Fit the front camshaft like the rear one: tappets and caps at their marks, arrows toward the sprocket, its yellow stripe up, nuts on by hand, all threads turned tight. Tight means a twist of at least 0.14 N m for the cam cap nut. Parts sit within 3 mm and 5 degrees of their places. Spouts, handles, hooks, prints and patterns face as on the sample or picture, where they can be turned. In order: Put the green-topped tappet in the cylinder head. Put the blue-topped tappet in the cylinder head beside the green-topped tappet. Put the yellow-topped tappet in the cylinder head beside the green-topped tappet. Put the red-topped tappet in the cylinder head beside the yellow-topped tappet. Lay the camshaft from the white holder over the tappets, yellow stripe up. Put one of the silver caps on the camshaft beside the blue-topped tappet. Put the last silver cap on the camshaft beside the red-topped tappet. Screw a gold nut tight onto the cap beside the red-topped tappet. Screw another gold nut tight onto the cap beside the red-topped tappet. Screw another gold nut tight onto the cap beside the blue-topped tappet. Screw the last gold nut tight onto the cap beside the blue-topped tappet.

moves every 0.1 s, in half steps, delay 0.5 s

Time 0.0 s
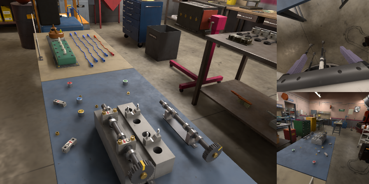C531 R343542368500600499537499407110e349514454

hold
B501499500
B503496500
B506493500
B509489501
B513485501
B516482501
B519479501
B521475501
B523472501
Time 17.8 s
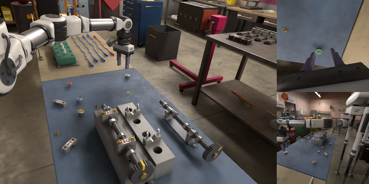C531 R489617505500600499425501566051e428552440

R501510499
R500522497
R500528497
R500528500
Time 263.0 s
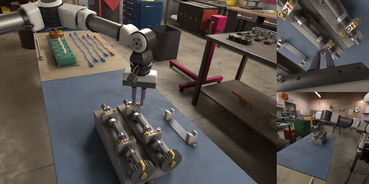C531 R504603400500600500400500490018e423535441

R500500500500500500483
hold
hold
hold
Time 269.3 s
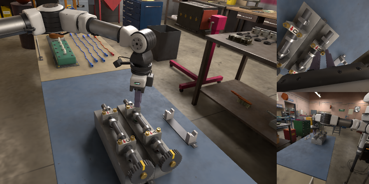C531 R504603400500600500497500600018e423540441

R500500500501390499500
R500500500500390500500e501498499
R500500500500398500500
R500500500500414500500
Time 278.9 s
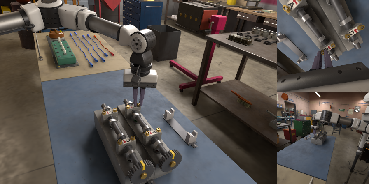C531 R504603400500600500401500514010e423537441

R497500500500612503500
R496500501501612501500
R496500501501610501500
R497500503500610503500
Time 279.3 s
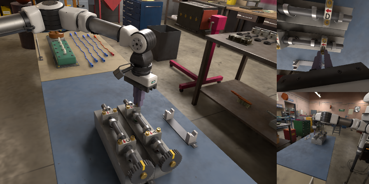C531 R504603400500600500444500583010e423539441

R497500503500612503500
R497500503501612501500
R497500503501612501500
R498500504501610501500
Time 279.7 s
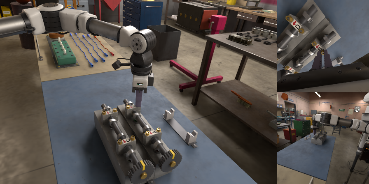C531 R504603399501600500524500597010e423541442

R498500504501610501500
R498500504501612501500
R498500504501612501500
R498500504501612501500
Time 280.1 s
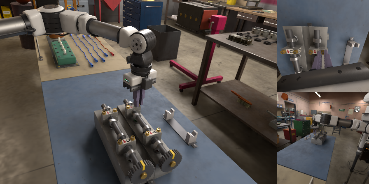C531 R504603399500600500588500547010e423542442

R501500504501608501500
R501500504500594500500
R500500503500576500500
R500500503500546500500
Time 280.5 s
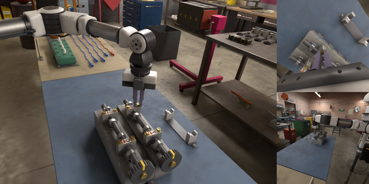C531 R504603399501600500594499466010e423543442

hold
hold
hold
R500500503500504500540
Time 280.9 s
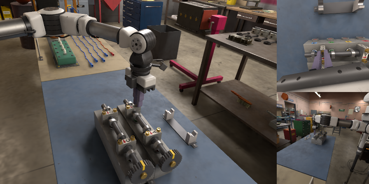C531 R504603399500600499548499412010e423544442

R500500503500504500540
R500500503503502500540
R500500500501502499540
R500500497500502500540
R500500500500500500540
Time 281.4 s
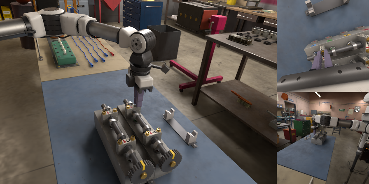C531 R504603399500600499537499407010e423544442

R500500500500500500540
R500500500500500500534
hold
hold
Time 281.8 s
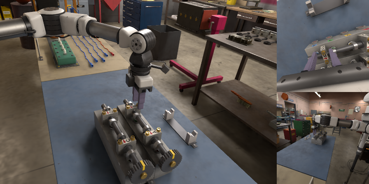C531 R504603400501600500535500406055e423544442

R500492500e499506501
R500476500e501496499
R500456500
R500434500
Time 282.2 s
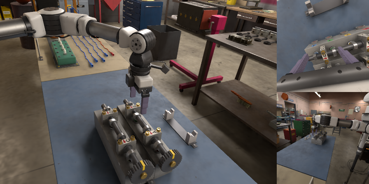C531 R504603400500600500535500406110e423544442

R500422500
R500422500
R500432500
R500450500
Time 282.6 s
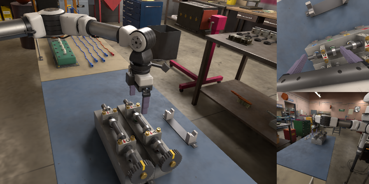C531 R504600400500600500535500406110e423542442

R500472500
R501490501
hold
hold
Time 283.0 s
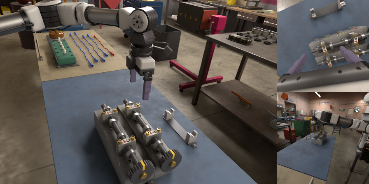C531 R504583400501600500535500406110e423534440

hold
hold
hold
R499502501
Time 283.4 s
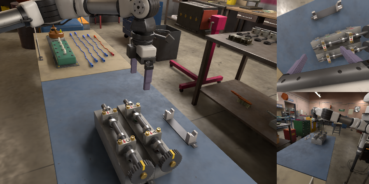C531 R504578400500600500535500406110e423532440

hold
hold
hold
hold
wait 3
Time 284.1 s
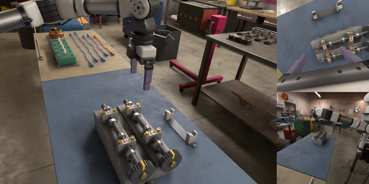C531 R504578400500600500535500406110e423532440

hold
hold
hold
hold
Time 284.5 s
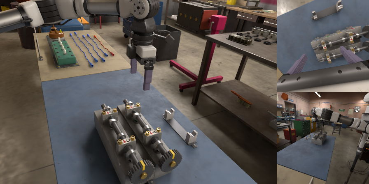C531 R504578400500600500535500406110e423532440

hold
hold
hold
hold
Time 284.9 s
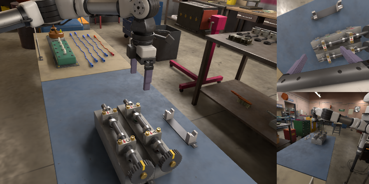C531 R504578400500600500535500406110e423532440

done
